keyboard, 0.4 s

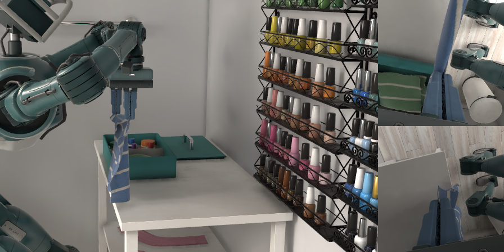R -147 294 1540, -1 100 1, -97 -1 -23, 2. L -212 328 1786, 0 100 -1, -98 -1 -21, 2. Base. Camera 1273, 0 20 98, 100 -2 0

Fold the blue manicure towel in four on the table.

R> d68 f43 w15 x2 L> d63 f37 w14
